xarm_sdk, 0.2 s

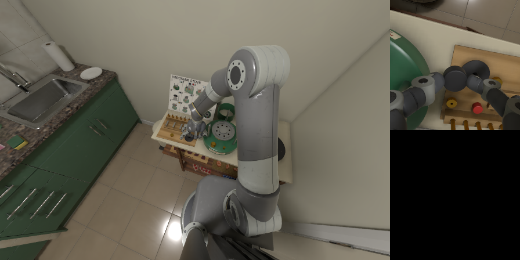R 449 273 933, 0 4 -100, -10 99 4, 28, tips 0 -26 175, 30 95 176, 0 25 177, -30 95 176. Base. Camera 8 173 1710, 53 12 -84, 23 -97 0
arm.set_servo_cartesian([448.6, 273.0, 933.2, 177.4, 0.1, -174.4])
arm.set_gripper_position(157)
arm.move_thumb(0.0, -26.4, 175.3)
arm.move_index(30.3, 94.7, 176.1)
arm.move_middle(0.0, 25.1, 177.5)
arm.move_ring(-30.3, 94.7, 176.1)
base.move(0.0, 0.0, 0.0)

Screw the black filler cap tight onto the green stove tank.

arm.set_servo_cartesian([443.1, 208.9, 943.8, 177.9, 0.0, -174.2])
arm.set_gripper_position(77)
arm.move_thumb(0.0, -8.9, 169.3)
arm.move_index(30.3, 94.5, 176.2)
arm.move_middle(0.0, -3.6, 165.5)
arm.move_ring(-30.3, 94.5, 176.2)
